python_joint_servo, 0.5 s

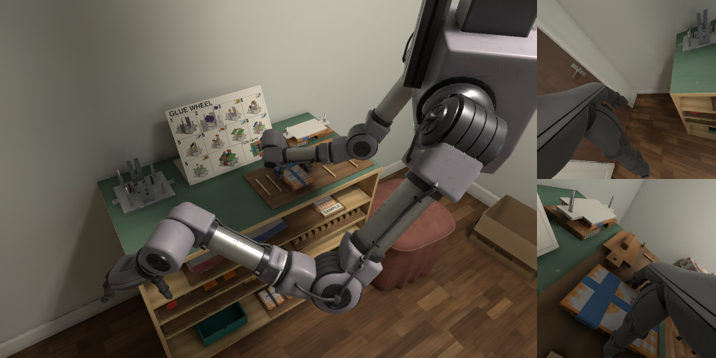R joints 17 -5 58 -31 -103 136, 410 -321 37, -1 -1 -100, -68 -73 1, 96, tips 15 -13 123, 26 104 125, 5 106 125, -16 106 122, -39 99 105. L joints 24 24 90 24 -76 0, 592 425 257, 0 0 -100, -100 0 0, 96, tips 15 12 123, 26 -105 124, 5 -106 125, -16 -106 122, -40 -102 103. Torso joints 608. Base. Camera 216 777 954, 19 -73 -65, -96 -26 1
right.servo_j([0.304, -0.086, 1.010, -0.536, -1.795, 2.376])
right.gripper.move(0.096)
right.move_thumb(0.015, -0.013, 0.123)
right.move_index(0.026, 0.104, 0.125)
right.move_middle(0.005, 0.106, 0.125)
right.move_ring(-0.016, 0.106, 0.122)
right.move_little(-0.039, 0.099, 0.105)
left.servo_j([0.413, 0.422, 1.566, 0.422, -1.333, -0.002])
left.gripper.move(0.096)
left.move_thumb(0.015, 0.012, 0.123)
left.move_index(0.026, -0.105, 0.124)
left.move_middle(0.005, -0.106, 0.125)
left.move_ring(-0.016, -0.106, 0.122)
left.move_little(-0.040, -0.102, 0.103)
torso.move(0.608)
base.move(0.000, 0.000, 0.000)

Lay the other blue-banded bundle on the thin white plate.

right.servo_j([0.301, -0.083, 0.998, -0.526, -1.771, 2.385])
right.move_thumb(0.015, -0.011, 0.124)
right.move_index(0.026, 0.102, 0.126)
right.move_middle(0.005, 0.104, 0.125)
right.move_ring(-0.016, 0.104, 0.122)
right.move_little(-0.038, 0.096, 0.106)
